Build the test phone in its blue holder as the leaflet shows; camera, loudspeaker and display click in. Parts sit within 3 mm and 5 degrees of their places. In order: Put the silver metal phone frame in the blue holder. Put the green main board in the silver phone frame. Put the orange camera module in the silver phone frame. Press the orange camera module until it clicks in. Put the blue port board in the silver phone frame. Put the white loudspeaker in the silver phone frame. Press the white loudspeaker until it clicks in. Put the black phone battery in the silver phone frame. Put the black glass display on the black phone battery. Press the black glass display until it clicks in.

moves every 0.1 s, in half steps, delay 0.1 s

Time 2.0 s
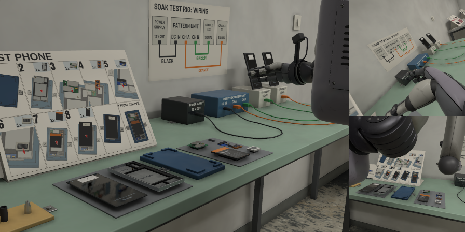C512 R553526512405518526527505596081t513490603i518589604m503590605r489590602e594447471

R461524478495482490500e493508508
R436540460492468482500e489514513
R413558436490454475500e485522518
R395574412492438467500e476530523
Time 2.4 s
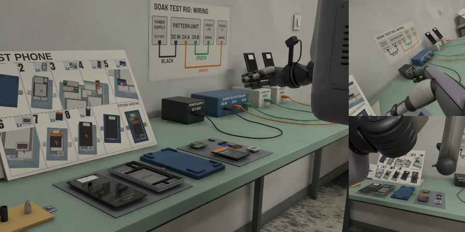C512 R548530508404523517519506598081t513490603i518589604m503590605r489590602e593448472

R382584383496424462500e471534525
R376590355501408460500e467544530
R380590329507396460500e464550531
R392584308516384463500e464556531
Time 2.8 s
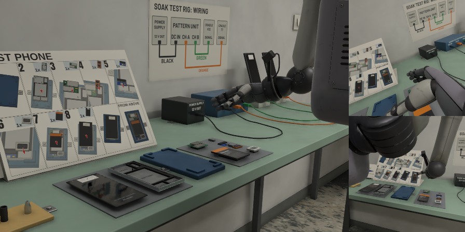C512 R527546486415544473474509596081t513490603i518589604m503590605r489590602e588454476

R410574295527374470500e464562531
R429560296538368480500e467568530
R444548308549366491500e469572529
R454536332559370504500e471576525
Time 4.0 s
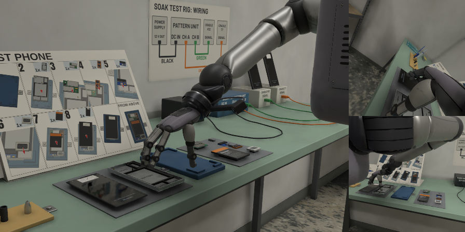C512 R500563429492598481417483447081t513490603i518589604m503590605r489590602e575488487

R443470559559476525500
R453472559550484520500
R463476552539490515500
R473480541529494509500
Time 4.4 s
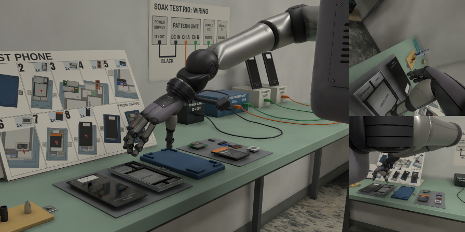C512 R489559439477596513430493429081t513490603i518589604m503590605r489590602e574494487

R483486528519496505500
hold
hold
hold
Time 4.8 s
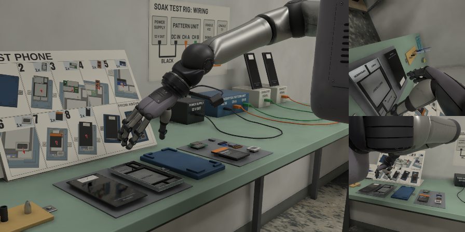C512 R485556446472593525432499426081t513490603i518589604m503590605r489590602e573491487

hold
hold
hold
hold
R500498496
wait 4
Ri499500500m500494500r500499500
Ri498500500m500472495r500483501
Ri496500500m501453477r501456489
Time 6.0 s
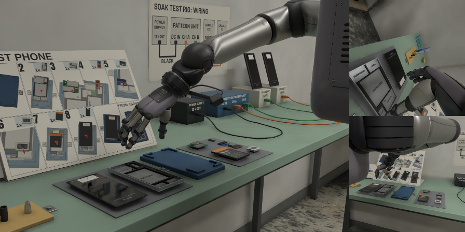C512 R485556445472593525432499426081t513490603i518589604m503589605r489590602e573490487

Ri496500500m502456463r502446464
Rm502474466r502462455
Rr501486465
Rm500498493
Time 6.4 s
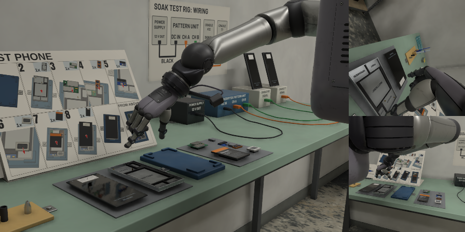C512 R485556445472593525432499426061t513490603i513589604m505538572r491534572e573490487

Rm500500495r500501495
R501502498r500500498
R501512498
R500528500
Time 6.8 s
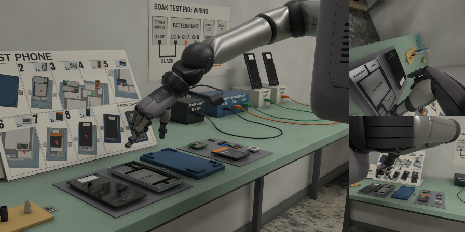C512 R485556445472593525432499426060t513489603i513588604m505537564r491534557e573490487

R499548502
R499564502
R500572500
R500570500
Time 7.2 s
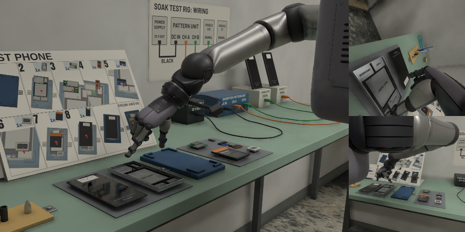C512 R485563446472593525432499426060t513489603i513588604m505537563r491534556e572494487

R502558501
R502542501
R501524498
hold
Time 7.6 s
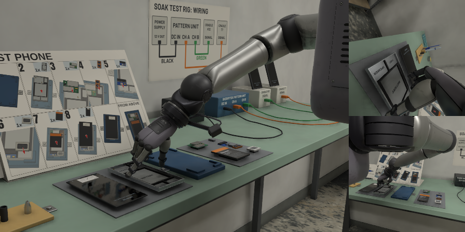C512 R485573446472593525432499426060t513489603i513588604m505537563r491534556e571500486

hold
Rt500504501i500496501
Rt500505501i500495501
Ri500495501
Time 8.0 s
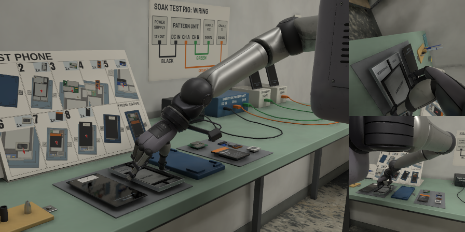C512 R485575446472593525432499426060t513489603i513588604m505537563r491534556e570501486

Rt500507500i500498499
Rt500504501i500502499
R500500500t500509502i500498500m500500498r500500498
Ri500497500m500500497
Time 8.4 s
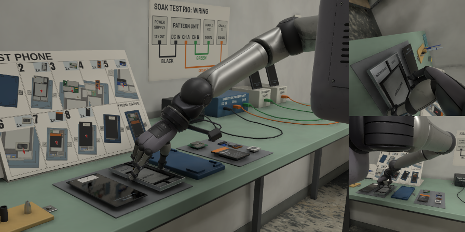C512 R485575446472593525432499426052t513494604i513581606m505537563r491534556e570501486

Rt500509502i500496501r500500497
Rm500500497
Rr500500498
Rm500500497r500500498
hold
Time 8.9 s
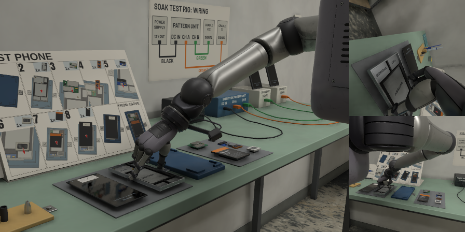C512 R485575446472593525432499426051t513496605i513581606m505537558r491534552e570501486

Rt500507501i500495501m500500497r500500498
Rt500504501i500497501m500500499r500500499
Rt500499500i500499500m500500501r500500501
Rt500498500i500501500m500500502
Rt500498499i500503499
Rt500499500
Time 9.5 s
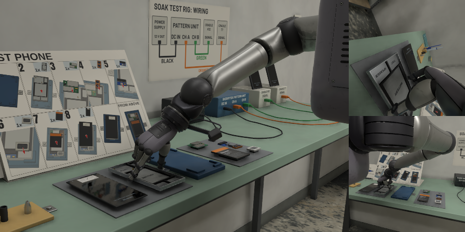C512 R485575446472593525432499426054t512493604i513581606m505537557r491534552e570501486

hold
Ri500503499
Ri500504499
hold
Ri500502499
Rt500499500i500501500m500500502r500500501
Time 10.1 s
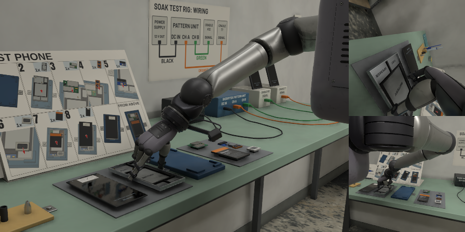C512 R485575446472593525432499426056t512492604i513584605m505537558r491534552e570501486

Ri500502500m500500503r500500502
Ri500503499m500500504r500500503
Rt501499500
Ri500502499
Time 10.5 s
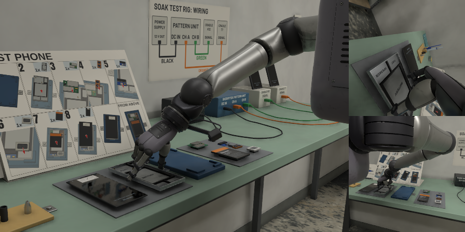C512 R485575446472593525432499426057t512491604i513586605m505537560r491534554e570501486

Ri500503499
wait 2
Rt500504501i500495500
Rt500508501i500495501
Ri500496500
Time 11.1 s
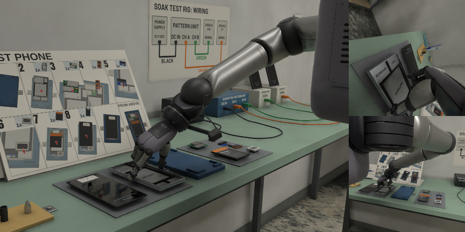C512 R485575446472593525432499426055t513492604i513582606m505537562r491534555e570501486

Rt500503500i500503499
Rt500506502i500498501m500500499r500500499
Rt500508502i500496501m500500497r500500497
Rt500509502i500495501
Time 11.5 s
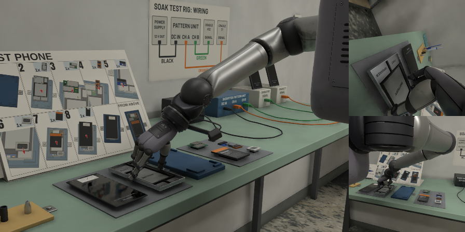C512 R485575446472593525432499426052t513494605i513581606m505537561r491534554e570501486

Rt500507501i500494501m500500497
Rm500500497r500500498
Rr500500498
Rm500500497r500500498
hold
R501496498m500500498r500501498
R501480498
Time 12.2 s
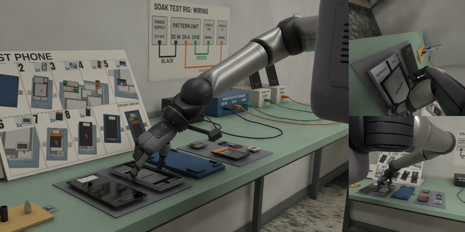C512 R485575446472593525432499426051t513496605i513581606m505537556r491534550e570501486

R505464504e516482508
R521458528497502501500e537472515
R545462556496502500500e562464522
R564472583494502500500
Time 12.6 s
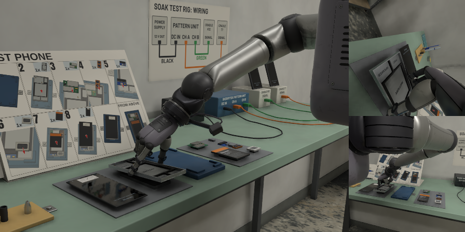C512 R486572447472593525432499426051t513496605i513581606m505537555r491535549e573499487

R576486596492504499500
R576492598492504499500
R570498590492504499500e596512512
R553506568e577526506
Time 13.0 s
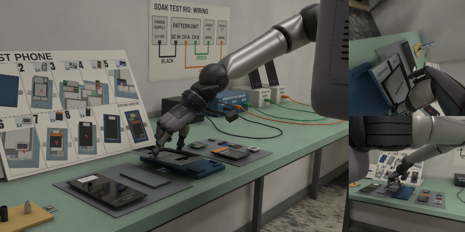C512 R497568462473594521431496428051t513496605i513581606m505537554r491535548e587492491

R536514544e551528503
R519512522e523514501
hold
R501502503500500500500
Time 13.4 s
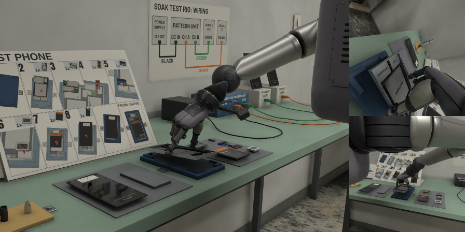C512 R505569472473594519430495429051t513496605i513581606m505537554r491535548e597496492

hold
hold
hold
R501506498505502504500
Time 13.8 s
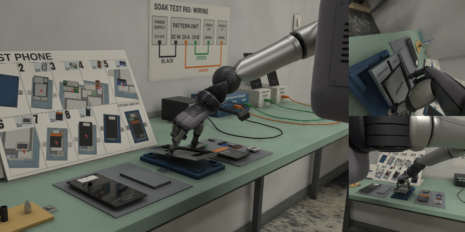C512 R505570472473594519430494429051t513496605i513581606m505537554r491535548e597497492

R503510497509502505500
R501512496
R501510496505500504500
R500508496
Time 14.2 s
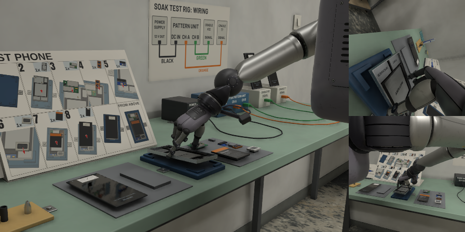C512 R505571473471593522430495429051t513496605i513581606m505537554r491535548e597496492

R501508498
R500506500
R499502504
R499500504
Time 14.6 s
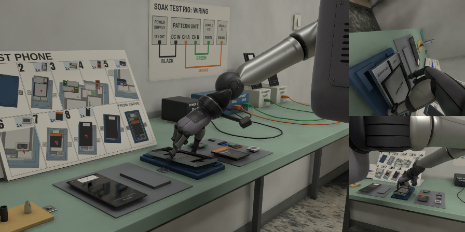C512 R505573473470593523430495429051t513496605i513581606m505537554r491535548e597496492

R500500504
R501502503503500503500
R500504500505500504500
R501504498507498505500
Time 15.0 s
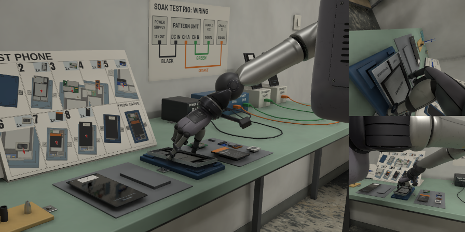C512 R505573473470592523430495429051t513496605i513581606m505537554r491535548e597497492

R501504498506498502500
R501502498504498500500
R501502498505500498500
R499502497506500496500
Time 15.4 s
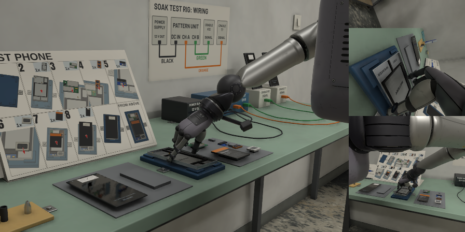C512 R505574473468591526431496428051t513496605i513582606m505537554r491535548e597496492

R499502497506500496500
R497502497504500495500
hold
hold
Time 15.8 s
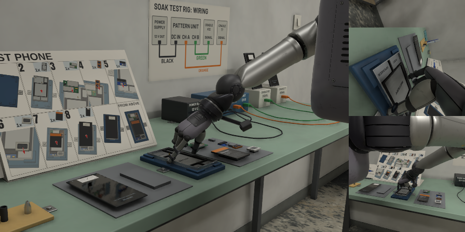C512 R505574473470591528431499428051t513496605i513582606m505537554r491535548e596495492

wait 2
Rt500502501i500496501
Rt500501500i499500500
Rt500499500i500502500
Rt500499500
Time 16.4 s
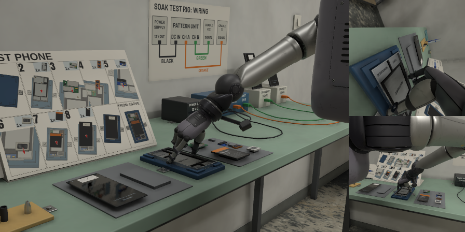C512 R505574473470591529431500428052t513495605i512583606m505537554r491535548e595495492

R501496498
R501488498
R501482498i500501500
R499478497
R499482497t500499500m500500501r500500501
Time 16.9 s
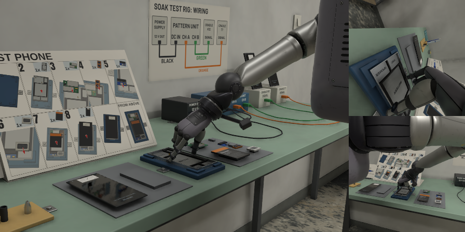C512 R505573473470591529431500428053t513494605i513583606m505537554r491535548e596495492

Ri500502500m500499504r500499504
Rm500500505r500499505
Rt500499500m500500505r500499505
Rm500500504
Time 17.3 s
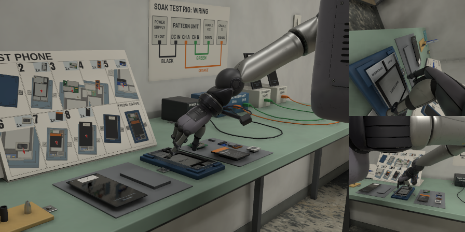C512 R505571473471591529431500428054t513493605i513584606m505536558r491534552e596493492

Ri500503499m500500503r500500502
R500498500t500504500i500498500
R504492512500496500500t500505500i500497500
R510486530500492500500t500505500i500498500
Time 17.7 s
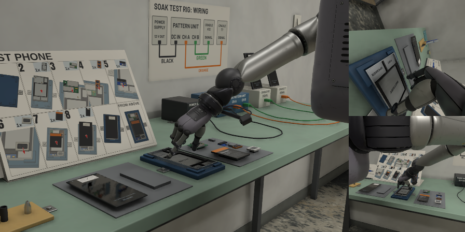C512 R505571473470591529431500428052t513495605i513581606m505537562r491534555e596493491

R520484559498486499500t500504500i500501499
R531488585498478499500i500503498
R540490606496472499500i500503498
R544490618496468499500t500502500i500505499
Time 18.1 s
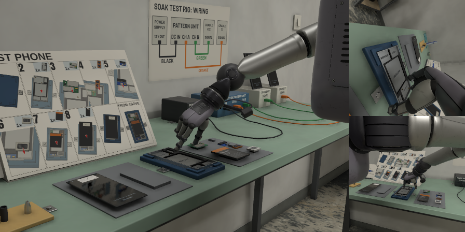C512 R509569484469592526437500423045t513500605i513577607m505537562r491534555e601496491

R543490615496470499500t500507501i500501500m500500498r500500498
R538492605497472501500t499500500i500503498m500500501r500500501
R531500581497478501500i500501499m500500501r500500501
R521508556500484500500i500502498
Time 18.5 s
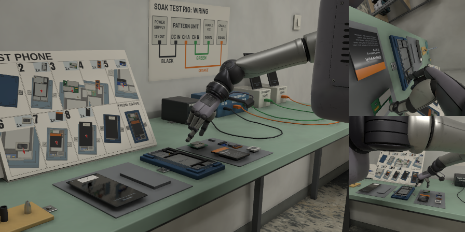C512 R516568503466592518450499413042t513503605i513579607m505537562r491533555e605501491

R511508528i500502499
Ri499503499
Ri499504499
R500500500500500500500t501504500i500504499m500500499r500500499
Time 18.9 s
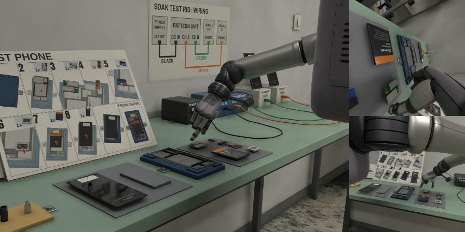C512 R517569508465592516455499411044t512500605i513577607m505537563r491534556e602503491

Rt500507501i501500500m500500497r500500497
Ri500499500
Rt500497500i500505499m500500501r500500501
R499502497t500500499i499500498
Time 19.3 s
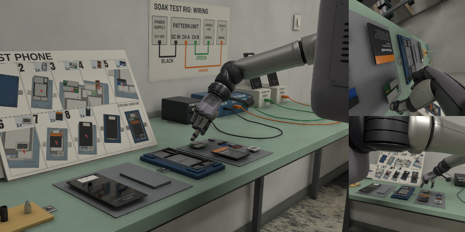C512 R518569508465592516455499411037t513506605i513575607m505537560r491534553e602503491

R501514498t500499499i500498498
R501528498e497520497
R503534499t500503500i500502500
R501532498t500508500i500496500m500500498r500500498
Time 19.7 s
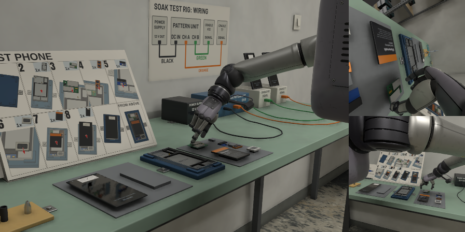C512 R518572508465592516455499411038t512505605i513574606m505537562r491534556e602504491

R501520498t500503500i500497500m500500499r500500499
Rt500505500i500491500m500500498r500500498
Rt500496500i500501500m500500501r500500501
Rt500503500i500497500
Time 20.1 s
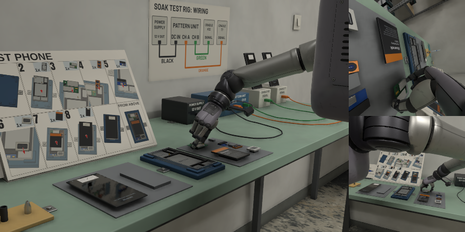C512 R518576508465592516455499411031t513510605i513569606m505537561r491534554e601507491

Ri500497500
Ri500497500
Rt500499500i500501500
Rt500504499i500497499m500500499
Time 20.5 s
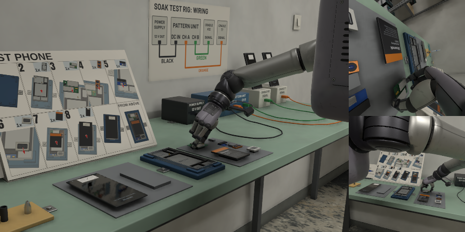C512 R518576508465592516455499411029t513511605i513568606m505537562r491534555e601507490

Rt500507499i500494499m500500497r500500497
hold
Rt501508500i501493500m500500497
Ri501492500m500500497r500500498
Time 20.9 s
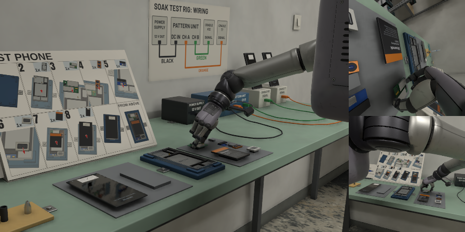C512 R518576508465592516455499411027t512512604i512568605m505537560r491534553e601507490

Rr500500498
Rt500507499m500500497r500500498
Rr500500498
hold
R499490497m500501498r500501498
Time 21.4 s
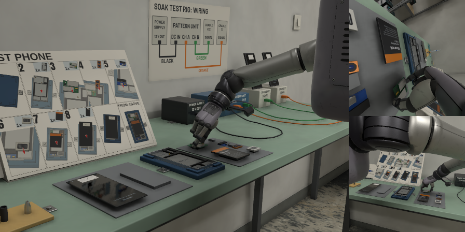C512 R518576508465592516455499411027t512513604i513567606m505537556r491534550e601507490

R499476497
R488462487500500496500
R471454469497502492500
R448460445493504484500
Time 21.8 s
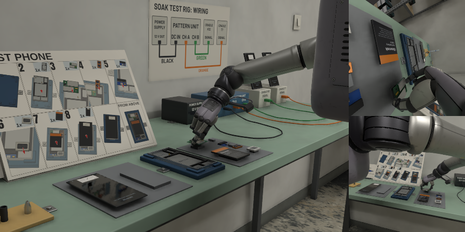C512 R517572507466593516455499411027t512512604i513567606m505538554r491535548e601505491

R430474427489504479500
R417486416488506476500
R413492410487506473500
R416496413488506476500e406498487
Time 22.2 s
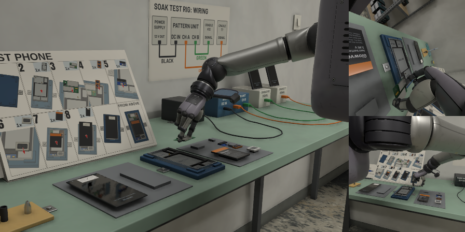C512 R506568496478597511452499412027t512512604i513567606m505538554r491535548e593501491

R424498421489506479500
R441504436492506482500
R460510454494504487500
R476512473
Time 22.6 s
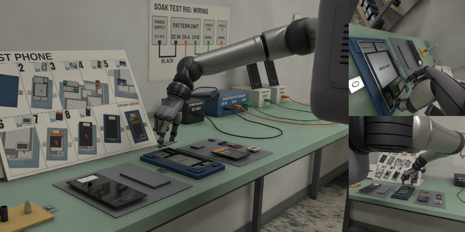C512 R495568483490599506449500414027t512512604i513567606m505538554r491535548e578501489

hold
R496504494
hold
hold
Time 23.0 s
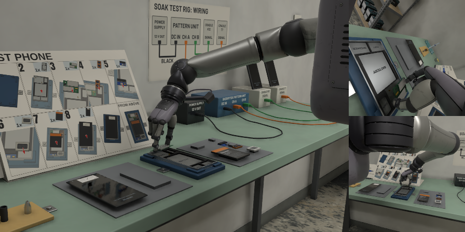C512 R493570481492600505449500414027t512512604i513567606m505538554r491535548e574502487

hold
R501502498
R501506498498502499500
R501510498498504499500
R499510497
R498508499t501508499r500501500
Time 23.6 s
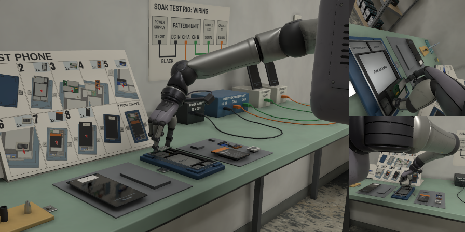C512 R493571481492600504449500414027t512512604i513567606m505538554r491535548e574502487

R498506499
hold
hold
hold
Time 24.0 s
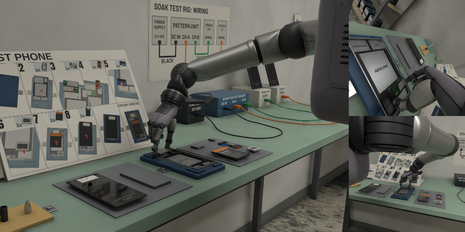C512 R493572481492600504447499415027t512513604i513567606m505538554r491535548e573503487

Rt501506499i500494499
Rt500502500i500498500
Rt500499500i500501500
Rt500498500i500502500
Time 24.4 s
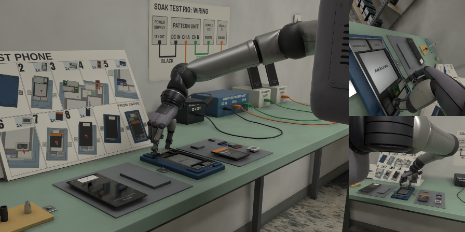C512 R492572481492600504448499415028t513512604i512567606m505538554r491536548e573503487

Rt500497500i500503500
Rt500497500i500503500
Rt500497500m500500502r500499501
Ri500501500m500499504r500499504
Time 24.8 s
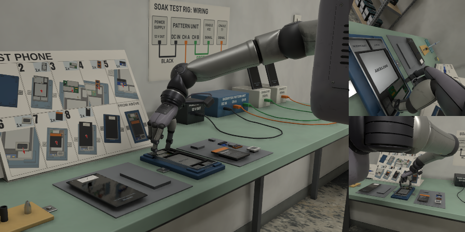C512 R492573481492600504448499415031t513510604i512570606m505538554r491536548e573503487

Rt500496500i500503500m500499506r500499505
R499490497i500502500m500499506r500499505
R499484497t500495500i500504500
R501478498t500497500r500500502
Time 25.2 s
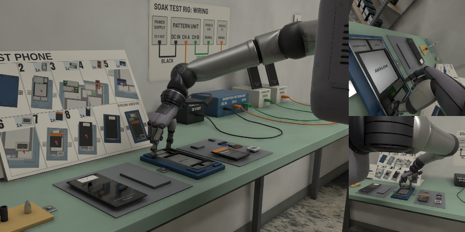C512 R492572481492600504448499415036t512506604i512573606m505537560r491534553e573503487

R501480498m500500501
R501486498m500500501
hold
R499496497
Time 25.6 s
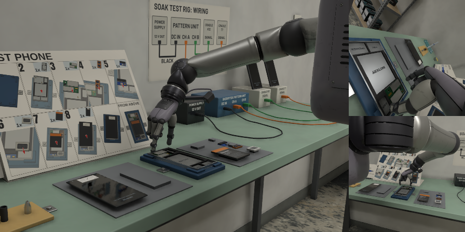C512 R493569482492600504447499415040t512503604i512576606m505536562r491534555e574501487

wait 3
Rt500497501i500504500
Rt500492500i500509499
Rt500489499i500512498
Rt500490498
